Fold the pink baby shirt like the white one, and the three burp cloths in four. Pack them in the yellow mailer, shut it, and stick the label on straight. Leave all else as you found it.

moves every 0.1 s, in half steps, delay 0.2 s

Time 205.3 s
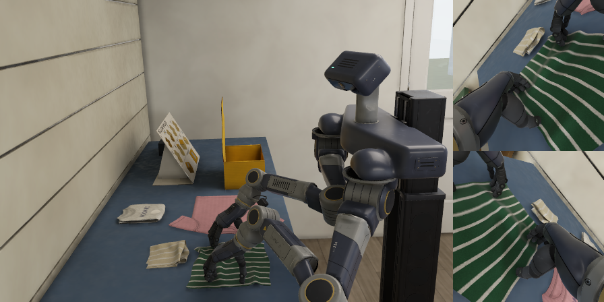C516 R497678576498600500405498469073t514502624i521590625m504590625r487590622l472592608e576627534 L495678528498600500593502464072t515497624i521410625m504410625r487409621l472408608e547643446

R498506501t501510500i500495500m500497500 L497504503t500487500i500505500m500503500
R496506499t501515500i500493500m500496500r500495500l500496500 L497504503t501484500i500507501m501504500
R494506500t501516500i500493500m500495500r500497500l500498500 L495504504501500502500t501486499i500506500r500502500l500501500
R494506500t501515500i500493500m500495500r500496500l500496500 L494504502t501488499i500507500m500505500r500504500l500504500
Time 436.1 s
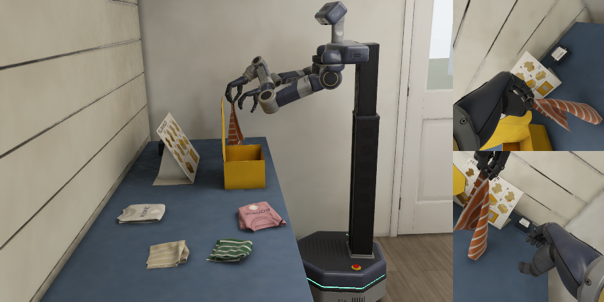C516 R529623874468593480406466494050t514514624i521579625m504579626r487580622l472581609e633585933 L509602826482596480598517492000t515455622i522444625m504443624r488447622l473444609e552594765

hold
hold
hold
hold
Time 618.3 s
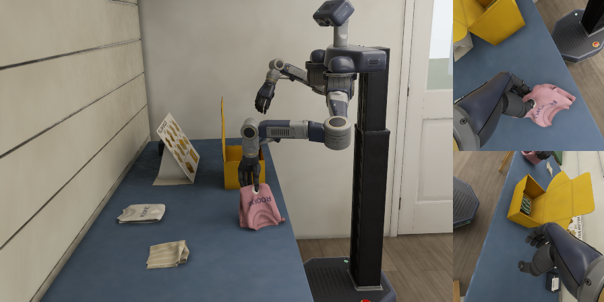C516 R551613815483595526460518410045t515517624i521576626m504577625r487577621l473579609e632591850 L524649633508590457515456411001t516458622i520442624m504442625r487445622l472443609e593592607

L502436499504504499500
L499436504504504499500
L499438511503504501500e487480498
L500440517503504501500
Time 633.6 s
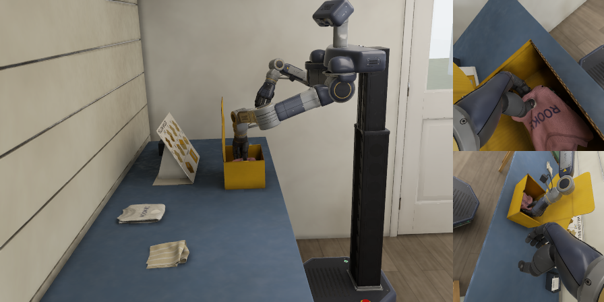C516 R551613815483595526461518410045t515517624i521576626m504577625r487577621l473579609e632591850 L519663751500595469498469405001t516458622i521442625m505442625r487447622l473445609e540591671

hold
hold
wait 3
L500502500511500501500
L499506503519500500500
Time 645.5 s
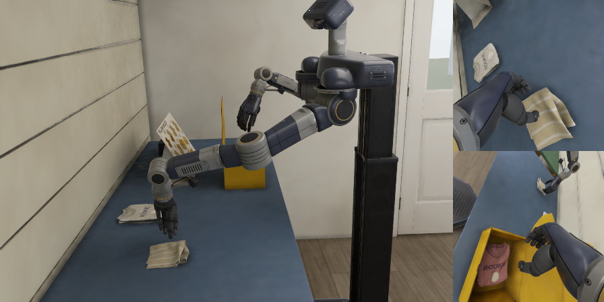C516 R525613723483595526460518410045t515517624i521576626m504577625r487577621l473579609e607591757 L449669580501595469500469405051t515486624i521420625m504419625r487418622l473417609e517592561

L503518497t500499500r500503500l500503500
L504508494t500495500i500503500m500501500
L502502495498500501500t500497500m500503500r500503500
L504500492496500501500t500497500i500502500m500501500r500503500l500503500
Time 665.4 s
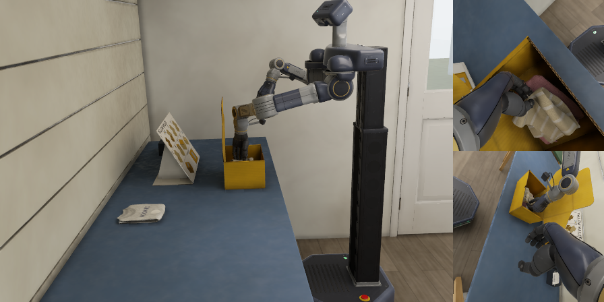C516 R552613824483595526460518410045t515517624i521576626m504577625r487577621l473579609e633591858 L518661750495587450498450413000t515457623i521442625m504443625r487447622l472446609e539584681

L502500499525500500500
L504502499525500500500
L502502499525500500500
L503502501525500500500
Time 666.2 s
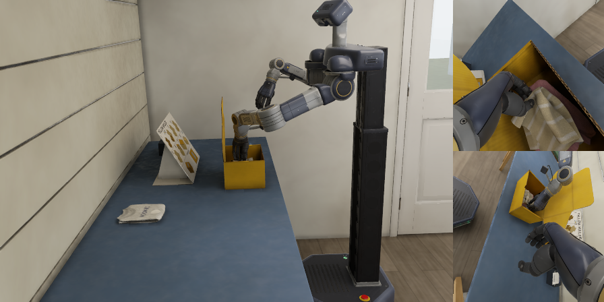C516 R552613824483595526460518410045t515517624i521576626m504577625r487577621l473579609e634591858 L518662751497599484498484401001t515458623i521442625m504443625r487446622l472444609e545594664

L501500504t500512501i500492500m500494500r500492500l500492500
L504498505t500505500i500497500m500497500r500496500l500496500
L503498503t500506500i500495500m500495500r500494500l500494500
L503498501t500503500
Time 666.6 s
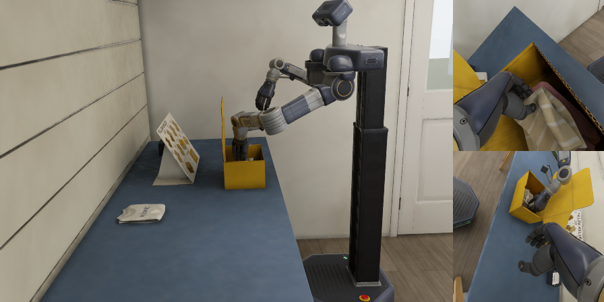C516 R552613824483595526460518410045t515517624i521576626m504577625r487577621l473579609e634591858 L518662753498599486498486401020t515471624i521436625m504436625r487436622l472434609e546594664

L503498501t500505500i500495500m500495500r500494500l500494500
L501498504502500499500
L501490504510500499500r500498500
L501478502518498496500
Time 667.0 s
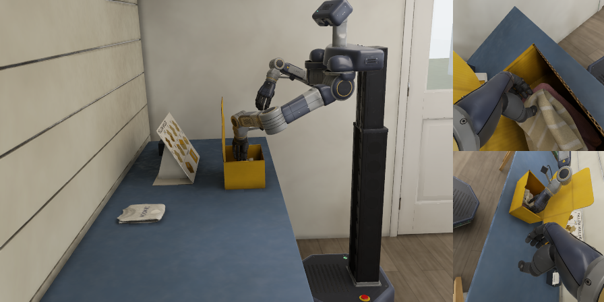C516 R552613824483595526460518410045t515517624i521576626m504577625r487577621l473579609e633591858 L518662753498599486498486401028t515475624i521432625m504432625r487431622l472429609e545594664

L501456497514498497500
L504434492t500503500i500497500m500496500r500497500l500497500
L505424484501500502500
L506428475499502503500t500504500i500496500m500496500r500496500l500497500
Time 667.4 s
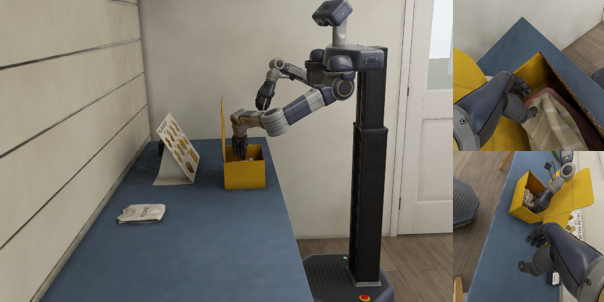C516 R552613824483595526460518410045t515517624i521576626m504577625r487577621l473579609e633591858 L518653754500600495498495400031t515476624i521430625m504430625r487429622l472427609e546593660

L507432466499500503500t500504500i500496500m500496500r500496500l500496500
L508436457501500504500t500504500i500496500
L510442448t500505500i500495500m500495500r500495500l500495500
L511450441499500503500m500497500r500497500e522486452
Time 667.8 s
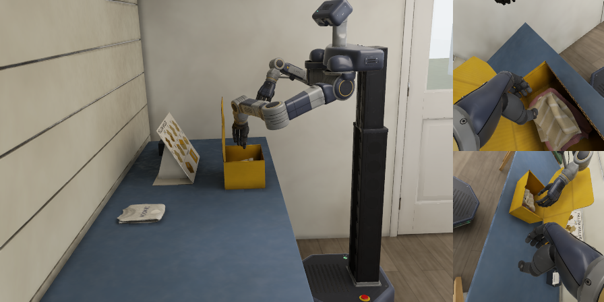C516 R552613824483595526460518410045t515517624i521576626m504577625r487577621l473579609e634591858 L519640748498600495498495400040t515480624i521425625m504425625r487425622l472423609e546587655

L514458436499500503500t500506500i500495500m500495500r500495500l501495500
L513466439501500502500r500496500
L510480461
L504494486l500499500
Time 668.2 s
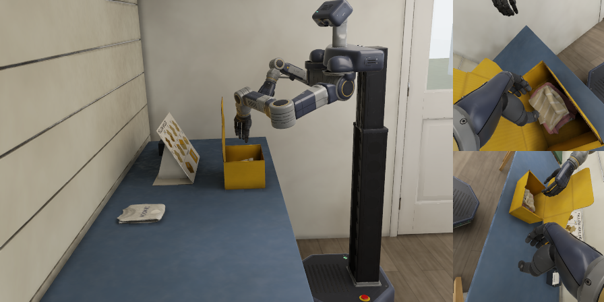C516 R552613824483595526460518410045t515517624i521576626m504577625r487577621l473579609e633591858 L521629734495600495498495400053t515487624i521419625m504419626r487419622l473416609e553583641

L502500499498502501500
hold
L502504499500500500500t500499500r500502500l500503500
L497522499503498503500t501494500i500503500m500502500
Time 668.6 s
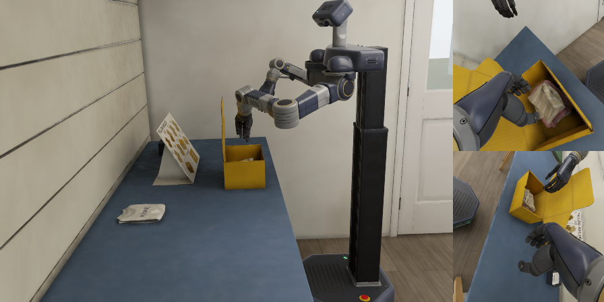C516 R552613824483595526460518410045t515517624i521576626m504577625r487577621l473579609e633591858 L522628732495600495498495400055t515488624i521419625m504418626r487418622l473415609e554583640

L493544498504496507500t500496500m500504500r500503500
L489556499504494507500t500497500i500502500m500502500r500504500l500503500
L489556499506494506500t500492499i500504499m500503499r500506500l500505500
L489556499506496506500t500500501i500501500m500501500
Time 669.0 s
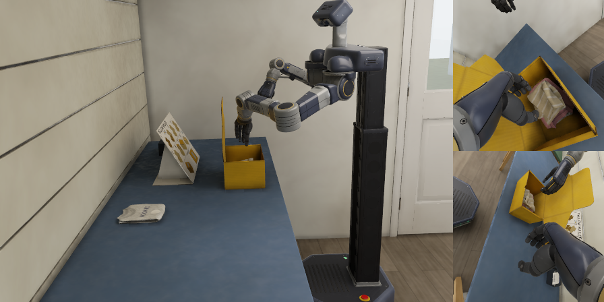C516 R552613824483595526460518410045t515517624i521576626m504577625r487577621l473579609e633591858 L520636733492600497501497400048t515484624i521421625m504421626r487421622l473419609e556588639

L489556499504496507500t500495500i500503500m500502500r500505500l500504500
L489556499505496509500t500499500m500503500
L491554499507496508500t500496500i500504500m500505500r500504500l500504500
L491554499506494506500t500496500i500504500m500505500r500503500l500504500
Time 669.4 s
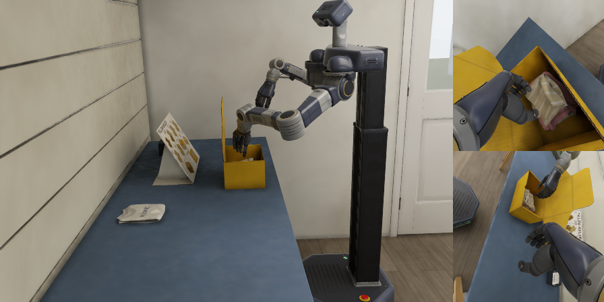C516 R552613824483595526460518410045t515517624i521576626m504577625r487577621l473579609e633591858 L517649733487599501504502400041t515480624i521424625m504424625r487427622l473424609e560596639

L491554499504494507500i500504500m500505500
L496548499i500504500
L499540498t500497499i500501500m500501500
L502530499t500491498i500503499m500502499
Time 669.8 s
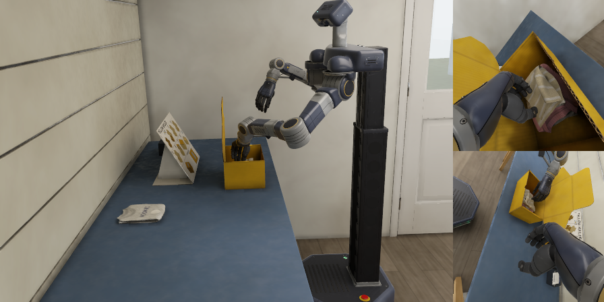C516 R552613824483595526460518410045t515517624i521576626m504577625r487577621l473579609e633591858 L515661733483598504507505400032t515476624i521429625m504430625r487430622l473428609e563603640

L502520499t500499500i500500501m500501500
L501510497t500495499i500503500m500502500r500505500l500504500
Lt501490498i500506499m500504500l500505500
L498500501500504500500r500505500l500505500
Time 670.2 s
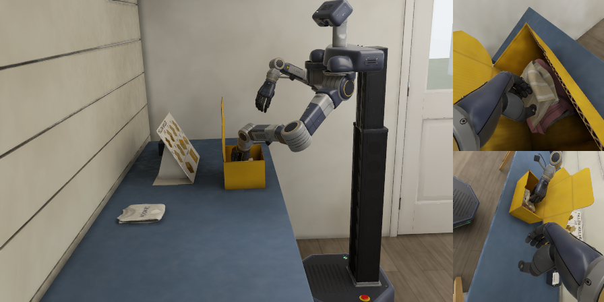C516 R552613824483595526460518410045t515517624i521576626m504577625r487577621l473579609e633591858 L514666733482598504507505400026t515472623i521431625m504431625r487431622l473429609e564605641

L494500502500510500500t500496499i500503499r500503500l500503500
L494498502500512500500t500502501r500503500l500503500
L494498502503510501500t499505502i500499501
L494498502503510501500t499505502r500502500l500502500
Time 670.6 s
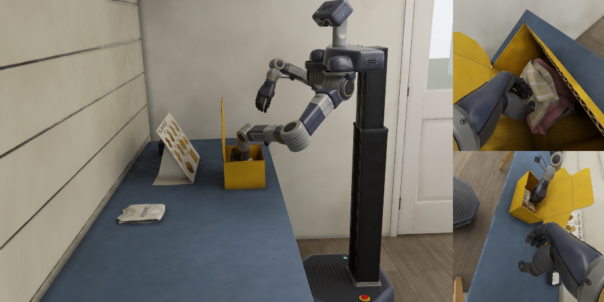C516 R552613824483595526460518410045t515517624i521576626m504577625r487577621l473579609e633591858 L514666734483598504502505400013t516463622i521436624m504435625r487436622l472434609e563605642

L494500502500510500500r500502500l500502500
L492500501500510500500m500501500
L492500501500510500500
L494500500500512500500t500501500r500501500l500501500
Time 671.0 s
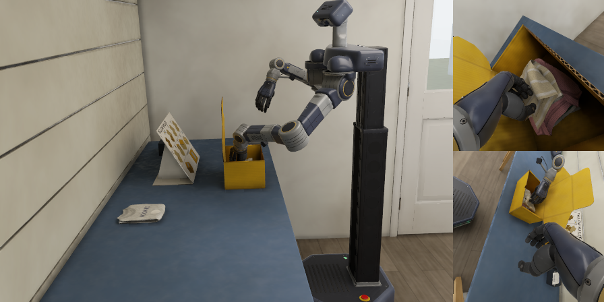C516 R552613824483595526460518410045t515517624i521576626m504577625r487577621l473579609e633591858 L511666734483598507493506400018t515468624i521435625m504435625r487439622l472437609e561605644

L494498502500512500500
L494498502500510500500t500501500
L494498500500508500500
L496486499500506500500t500501500
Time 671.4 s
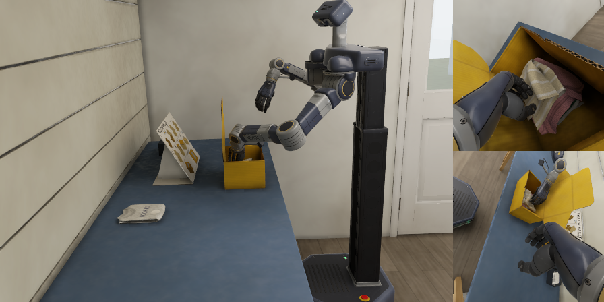C516 R552613824483595526460518410045t515517624i521576626m504577625r487577621l473579609e633591858 L510666735484598508486506401019t515469624i521435625m504436625r487440622l472438609e560605646

L499470498
L506452498498498501500t500502501i500498501m500498501r500497500l500497500
L511440496497494499500t500504501i500497501m500496501r500493500l500493500
L514436493497494497500t500507500i500495500m500494500r500490500l500491500
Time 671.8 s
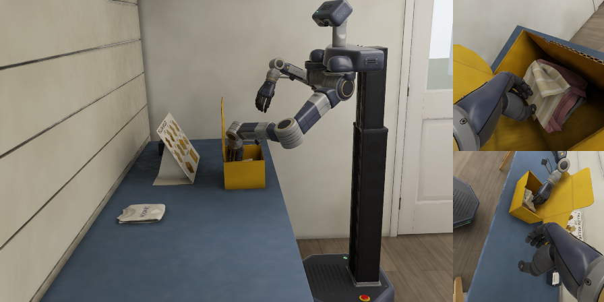C516 R552613824483595526460518410045t515517624i521576626m504577625r487577621l473579609e633591858 L509662735484598508483505402020t515470624i521435625m504436625r487440622l472438609e558603647

L516436492497494497500t500504500i500498500m500497500r500493500
L520436491497494497500t500505500i500496500m500496500r500494500l500493500
L524436490496494495500
L528438488498494494500t500504500i500497500m500496500r500496500l500496500
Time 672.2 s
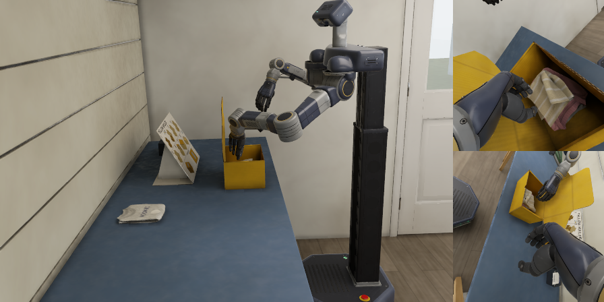C516 R552613824483595526460518410045t515517624i521576626m504577625r487577621l473579609e633591858 L513646734486599505488503401031t515476624i521430626m504430625r487430622l472428609e557594642

L531442487499494496500i500498500
L533444486497494497500t500502500i500498500m500498500r500498500l500498500
L533450486497494497500
L522470490
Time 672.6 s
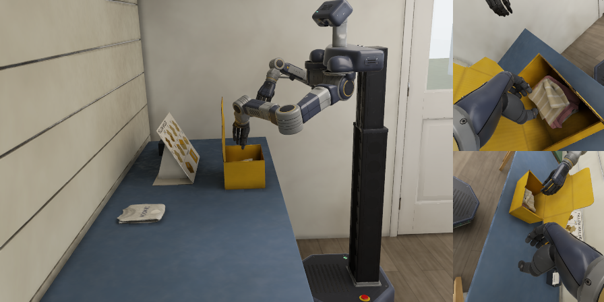C516 R552613824483595526460518410045t515517624i521576626m504577625r487577621l473579609e633591858 L519633731488599502493501400038t515480624i521427626m504426625r487426622l472424609e557586637

L509490497499498498500
hold
hold
hold
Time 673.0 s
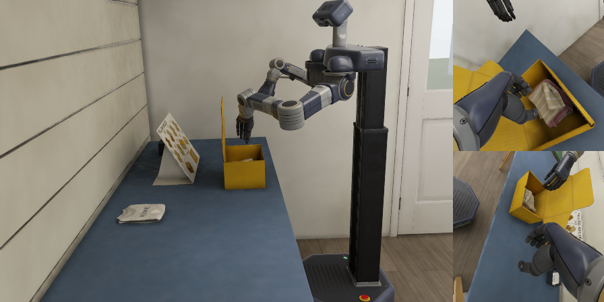C516 R552613824483595526460518410045t515517624i521576626m504577625r487577621l473579609e633591858 L522629730490599501495500400039t515480625i521426626m504426625r487425622l472423609e558583635

hold
R489494493500486500500 L504490482499512504500
R475490488501472502500 L505482465500522506500t500501500i500499500m500499500
R469490483501466502500 L501480460499526504500
R469492483502466499500 L501480460499526504500
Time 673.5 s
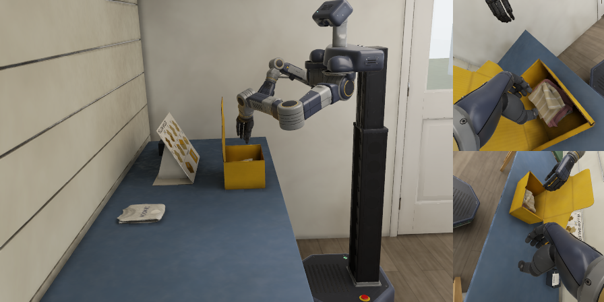C516 R550613823481595525467518407045t515517624i521576626m504577625r487577621l473579609e629590860 L522628728488599501489500401039t515480625i521426626m504426625r487425622l472423609e560583633

R469492485502468499500 L502478461498526505500
R470490487501468502500 L502480461498526505500r500499500
R472490486501466502500 L502480461500526506500
R470492487501466502500 L499482460500526506500
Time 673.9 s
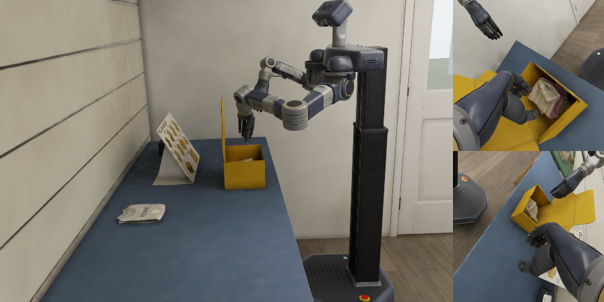C516 R542611820475595520491518402045t515517624i521576626m504577625r487577621l473579609e617587862 L522624719485599503469498405041t514481624i521425626m504425625r487425622l472423609e562582631

R469492485501468502500 L497480461498524505500
R468492486503468501500 L497480461498524505500l500499500
R468492486503468501500 L495482461498526505500
R469494485501466502500 L495482461499526504500
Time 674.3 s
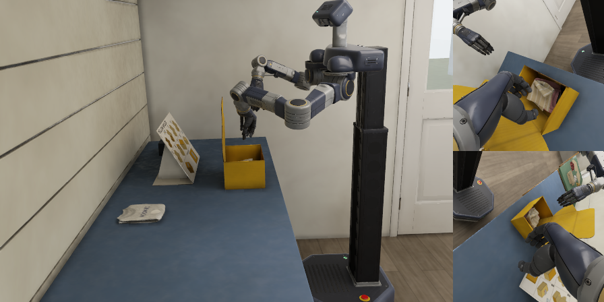C516 R536610817470594514513519403045t515517624i521576626m504577625r487577621l473579609e608585862 L521620712481598506454496411041t514481624i521425626m504425625r487425622l472423609e563581629

R469494485501466502500 L493482462499526504500
R469494485502468499500 L491480461498526505500t501501500
R468494486502468499500e447476488 L489482462498526505500
R468496486501468502500e452466489 L490482463498524505500e492494507
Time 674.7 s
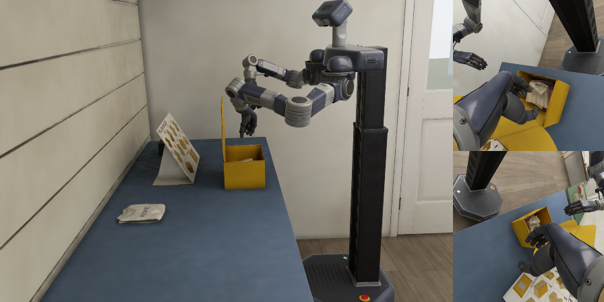C516 R529608814467594507537520409045t515517624i521576626m504577625r487577621l473579609e597582861 L519616704479597509437494422041t514481624i521425626m504425625r487425622l472422609e564579628

R470496487501468502500e453466487 L488482464498524507500e490494508
R468496488503466501500e452466483 L486484465500526506500e491488505
R468496486503466501500e451462481 L483484463499526504500e488480508
R468498486501468502500e454460478 L481486464498526505500i500499500m500499500r500499500e486470509
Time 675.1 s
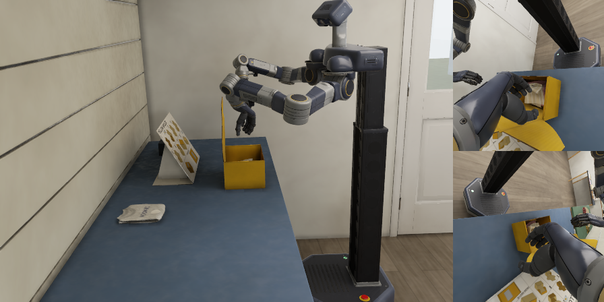C516 R520607810466594498561520423045t515517624i521576626m504577625r487577621l473579609e583574858 L516612695477596513422489438042t515482625i521425626m504425625r487425622l472422609e562576629

R468498486501468502500e454460476 L480486467498526507500e489456506
R468498486501468502500e452464470 L478488467498524507500e487456506
R468500486501468502500e450474466 L474490469498524505500e482458517
R469502485503466501500e452476464 L472492474498526505500t500501500l500499500e482460521
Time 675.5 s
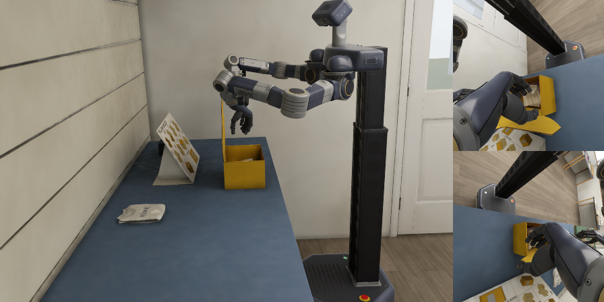C516 R512607807467594490578522441045t515517624i521576626m504577625r487577621l473579609e573565853 L511609687476595517412486455042t515482625i521424626m504424625r487424622l472422609e561568630

R468504486503466501500e452474459 L467494478498526507500e481462524
R468504486501468502500e453472457 L464498481500526506500e473464533
R469504485501468502500e455482454 L464502487498526505500e473472537
R470506487503468501500t500501500r500499500e456488452 L464506493498526507500e471480539
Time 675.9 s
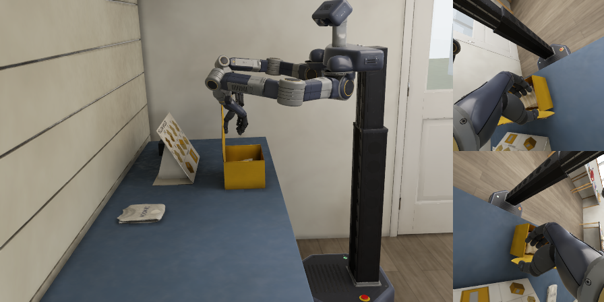C516 R505608804470594483590523463045t515517624i521576626m504577625r487577621l473579609e564560844 L504607682476595521406482473043t515482624i521424626m504424625r487424622l472422609e556559635

R468508488503468501500e455492448 L462510500498526507500e469490545
R470508487501470502500 L466514505498522505500
R484506491501480502500 L483510506499514504500
R497502497 L496502501
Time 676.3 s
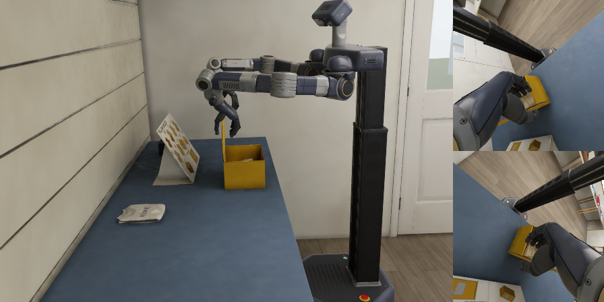C516 R497610800474594477596523486044t515517624i521576626m504577625r487577621l473579609e555558834 L495609681476594525403478492043t515483624i521424626m504424625r487424622l472421609e550557644

hold
hold
hold
L503500501
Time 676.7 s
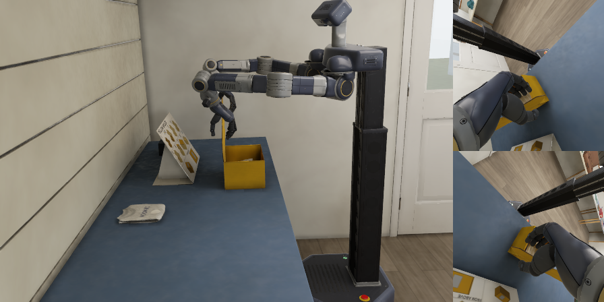C516 R496610800475594475597524492044t515518624i521576626m504577625r487577621l473579609e554558833 L493610681476594526403477496043t515483624i521424626m504424625r487424622l472421609e550557645

R501506497t500501500i500499500r500498500l500497500 L503506503t500497500i500502500m500501500r500502500l500502500
R504516494t500506500i500496500m500499500 L504516505t500492499i500505499m500502499
R506522492t500505500i500495500m500495500r500495500l500495500 L504522507t500499500i500501500m500501500r500505500l500505500
R504524492i500496500 L503524509t500496500i500503500m500502500
